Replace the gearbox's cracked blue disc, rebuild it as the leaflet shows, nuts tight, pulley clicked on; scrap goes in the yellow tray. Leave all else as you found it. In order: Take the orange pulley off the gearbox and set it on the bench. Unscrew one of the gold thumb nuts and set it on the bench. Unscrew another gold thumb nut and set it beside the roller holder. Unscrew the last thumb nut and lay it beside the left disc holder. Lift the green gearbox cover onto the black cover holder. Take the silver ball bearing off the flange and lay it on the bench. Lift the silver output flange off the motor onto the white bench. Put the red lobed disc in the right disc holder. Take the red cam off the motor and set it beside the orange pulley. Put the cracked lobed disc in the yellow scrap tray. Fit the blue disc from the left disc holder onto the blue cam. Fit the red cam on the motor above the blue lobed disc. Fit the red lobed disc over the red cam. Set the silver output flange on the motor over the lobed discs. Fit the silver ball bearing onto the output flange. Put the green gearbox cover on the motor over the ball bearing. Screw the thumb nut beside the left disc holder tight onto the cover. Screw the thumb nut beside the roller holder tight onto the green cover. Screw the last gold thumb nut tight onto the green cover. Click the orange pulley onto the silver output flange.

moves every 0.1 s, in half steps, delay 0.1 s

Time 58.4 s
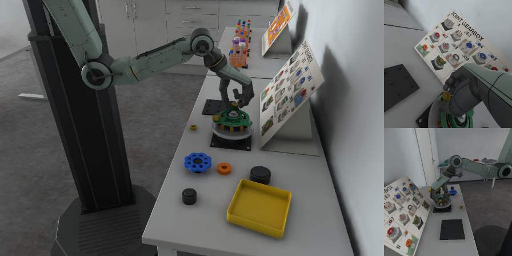C533 R535622483500600500599500513027t520533649i531580650m508577649r487548580e423587475

Rm500501500
Rm501502500
Rm501502501
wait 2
R505502520
R512502532
R518500509
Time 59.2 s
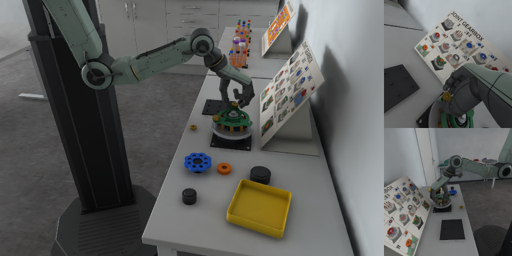C533 R536622485500600500599500513028t520533649i531580650m508580650r487548580e423587475

R520500476
R509498457
R494500451t495504499
R480500466t493508498
R470502488t497505499
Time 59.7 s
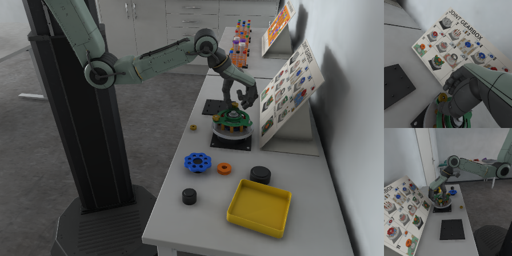C533 R538622480500600500599500513031t521529649i531580650m509580650r487548580e425586474

R467500514t500501500
R473500534
R487502544i500493499
R501502546i499489498m500499499
R514504534i499493499m500494498
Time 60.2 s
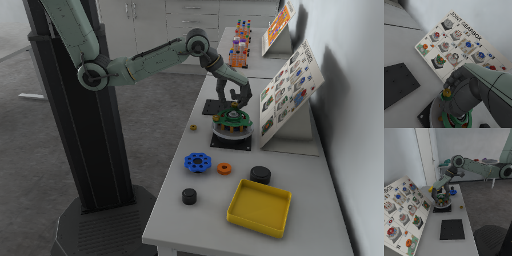C533 R533622483501600500599499512032t519533648i531583651m508585652r487548580e420587475

R527502515i500499500m500492498
R532498488i500502500m500496499
R525500465m500499500
R509500457m500501500
R493500453t494504499
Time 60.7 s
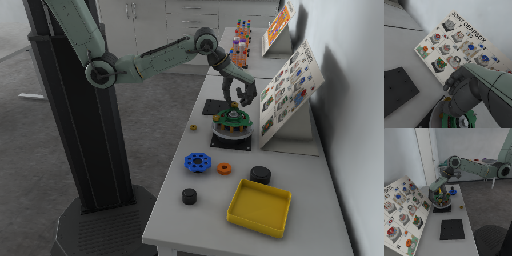C533 R538622485499600500599501513031t525529649i531579650m508578649r487548580e426586475

R481500468t493508498m500501500
R469502490t497504499
R467500514t500501500
R471500532
R485502544i500493499
